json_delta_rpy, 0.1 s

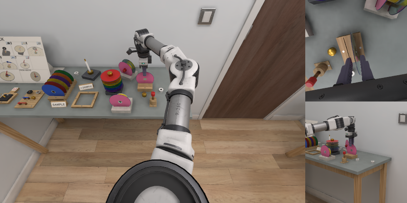R 909 113 118, 2 0 -100, 100 8 2, 19. Base. Camera 247 7 619, 65 5 -76, 8 -100 0

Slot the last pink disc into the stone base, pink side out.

{"arm": {"grip": 0.02}}
